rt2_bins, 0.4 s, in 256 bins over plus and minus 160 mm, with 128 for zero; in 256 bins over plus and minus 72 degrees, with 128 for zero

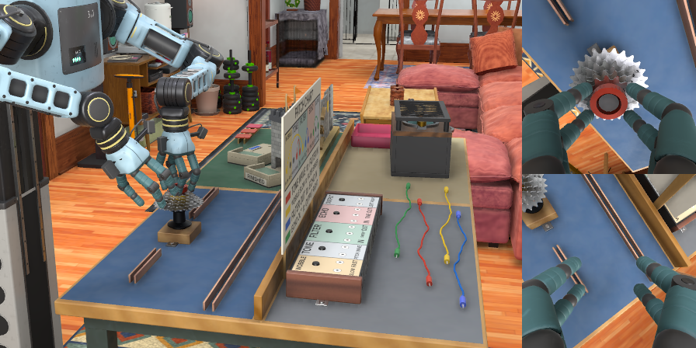R 374 -242 1009, 41 34 -85, 83 -54 18, 61, tips 19 -39 131, 19 39 131, -19 39 131, -19 -38 131. L 332 6 950, 0 0 -100, 85 -53 0, 37, tips 19 26 131, 19 -26 131, -19 -26 131, -19 26 131. Base. Camera 909 -1579 1482, -22 93 -29, 97 23 -1

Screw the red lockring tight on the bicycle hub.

0 128 128 128 128 128 128 116 128 128 128 128 128 128 128 128 128 128 128 128 128 128 128 128 128 209 171 128 128 128 128 128 128 128 128 128 128 128 128 128 128 128
